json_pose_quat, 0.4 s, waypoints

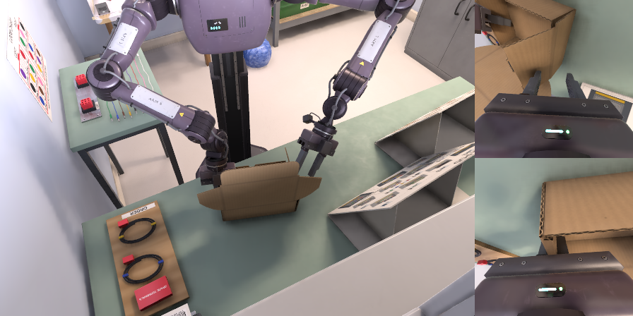R 537 -97 875, 48 -1 -88, 2 100 0, 9. L 529 168 962, 47 -48 -74, -1 84 -55, 50. Base. Camera 1094 -67 1764, -63 4 -78, 13 99 -6
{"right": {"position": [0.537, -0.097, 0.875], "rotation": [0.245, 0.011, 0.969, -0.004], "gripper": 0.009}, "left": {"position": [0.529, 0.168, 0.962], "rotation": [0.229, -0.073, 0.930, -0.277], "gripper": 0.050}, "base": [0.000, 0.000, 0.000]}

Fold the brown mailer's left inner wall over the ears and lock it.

{"right": {"position": [0.536, -0.097, 0.865], "rotation": [0.242, 0.014, 0.970, -0.003], "gripper": 0.005}, "left": {"position": [0.538, 0.123, 0.925], "rotation": [0.236, -0.054, 0.949, -0.203], "gripper": 0.047}}
